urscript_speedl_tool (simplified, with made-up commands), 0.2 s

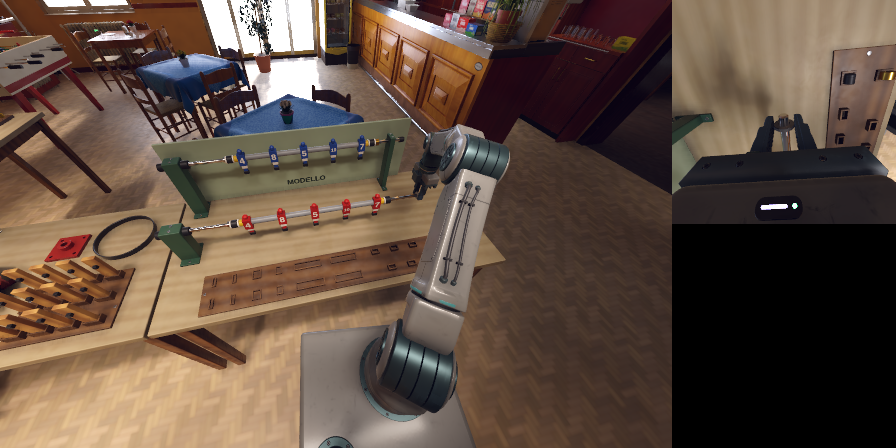R 336 619 688, 0 100 0, 22 0 -98, 28. Base. Camera 765, 0 76 65, 100 0 0

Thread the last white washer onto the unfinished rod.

speedl(in_tool([-0.001, -0.001, -0.002, 0.00, 0.00, 0.00]), a=5)
rq_move(155)
set_base([0.000, 0.000, 0.00])
